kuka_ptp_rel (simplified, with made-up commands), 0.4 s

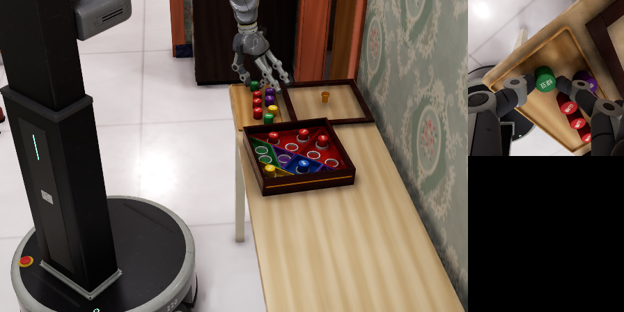R joints 0 71 -21 97 40 18 30, 554 -196 722, 1 -15 -99, 8 -99 15, 23, tips 0 -25 176, 30 107 170, 0 22 178, -30 109 170. Torso joints 871. Base. Camera -956 -1279 1814, 63 49 -60, 61 -79 0

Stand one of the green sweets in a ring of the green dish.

PTP_REL {A1 1.13, A2 -5.67, A3 -0.76, A4 5.47, A5 -0.69, A6 0.18, A7 -1.24}
GRIP(8.4)
SET_index({index_x 0.0, index_y -5.2, index_z 2.2})
SET_ring({ring_x 0.0, ring_y -6.3, ring_z 3.3})
